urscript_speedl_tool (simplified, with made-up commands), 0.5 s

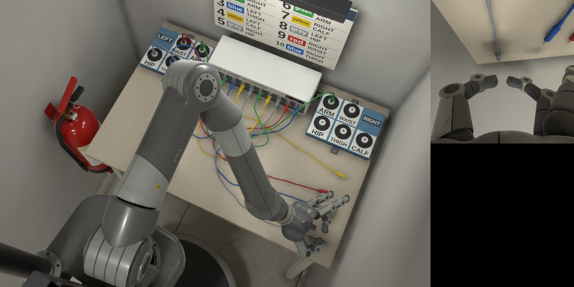R 278 1405 247, 69 70 -21, 43 -16 89, 16, tips 0 -20 157, 30 124 157, 0 18 160, -30 125 157. Base. Camera 1470, -3 93 36, 100 3 0

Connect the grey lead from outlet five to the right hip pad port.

speedl(in_tool([0.061, -0.015, 0.072, 0.03, -0.02, 0.02]), a=5)
rq_move(231)
set_thumb([0.000, 0.002, 0.002])
set_index([0.000, 0.000, 0.000])
set_middle([0.000, 0.000, 0.000])
set_ring([0.000, 0.000, 0.000])
set_base([0.000, 0.000, 0.000])
